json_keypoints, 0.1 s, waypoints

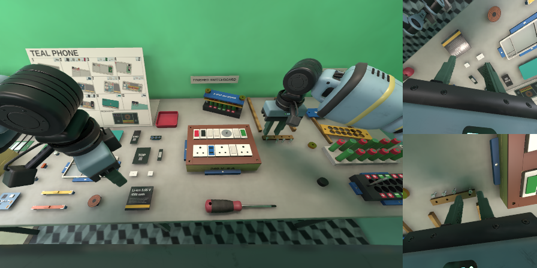R 544 -254 57, 0 0 -100, -1 100 0, 29. L 356 209 125, 0 1 -100, 73 68 0, 55. Base. Head 0 50. Camera 204 0 449, 64 0 -77, 0 -100 0
{"right": {"points": [544.8, -253.0, 177.0, 544.5, -278.3, 57.1, 544.2, -228.9, 56.9]}, "left": {"points": [356.2, 208.0, 245.0, 383.7, 234.4, 125.2, 328.6, 183.2, 124.8]}, "base": [0.0, 0.0, 0.000], "head": [0.001, 0.874]}

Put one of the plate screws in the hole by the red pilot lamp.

{"right": {"points": [544.9, -252.7, 173.5, 545.2, -277.6, 53.5, 543.6, -228.3, 53.4]}, "left": {"points": [355.7, 208.4, 245.2, 383.2, 234.8, 125.4, 328.1, 183.6, 125.0]}, "base": [0.2, 0.0, 0.000], "head": [0.016, 0.866]}
